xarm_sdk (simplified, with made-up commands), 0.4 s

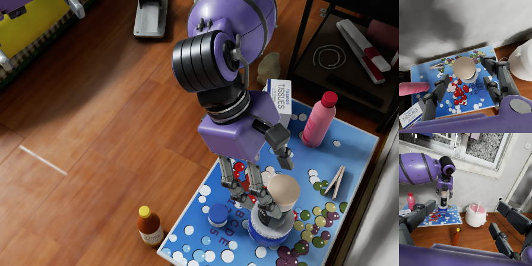R 564 -196 499, 78 62 -11, 62 -78 1, 128. L 767 160 356, 31 43 -85, 82 -58 1, 80. Camera 1033 42 964, -51 1 -86, 3 100 -1
right.set_servo_cartesian([563.9, -196.0, 498.9, 173.2, -83.9, 45.3])
right.set_gripper_position(850)
left.set_servo_cartesian([766.7, 160.3, 356.4, 179.5, -31.8, 54.9])
left.set_gripper_position(531)

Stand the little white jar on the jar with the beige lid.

right.set_servo_cartesian([564.0, -195.9, 498.9, 173.2, -83.8, 45.3])
left.set_servo_cartesian([746.3, 102.3, 308.9, 180.3, -28.8, 42.0])
left.set_gripper_position(444)
